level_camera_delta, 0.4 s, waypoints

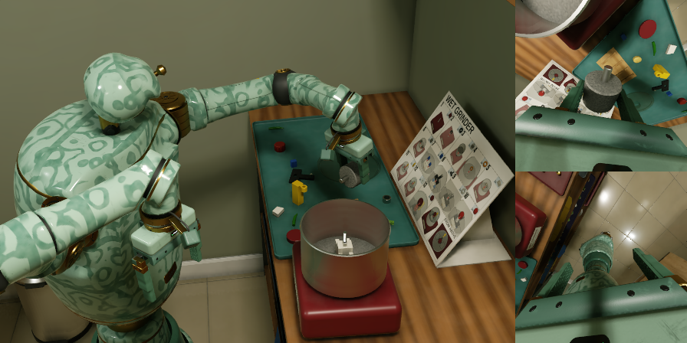R -194 763 800, 1 100 0, -60 0 -80, 110. L 183 854 1217, 18 97 16, -63 -1 78, 57. Base. Camera 1091, -3 57 82, 100 6 0

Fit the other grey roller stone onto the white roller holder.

R500500500500500500500 L477452435500442499491 B500500500
